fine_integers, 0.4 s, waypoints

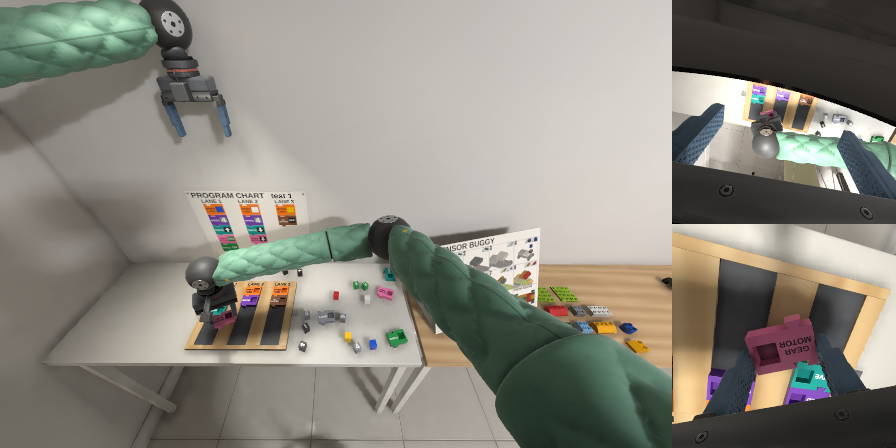R 522 369 71, -4 6 -100, -45 89 7, 57. L 756 352 575, 0 0 -100, 0 -100 0, 110. Camera 151 8 760, 77 0 -63, 0 -100 0
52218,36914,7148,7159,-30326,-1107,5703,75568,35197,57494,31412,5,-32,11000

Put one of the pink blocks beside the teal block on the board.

53251,42259,5710,316,-31371,-1357,4745,75555,35173,57502,31420,7,-17,11000
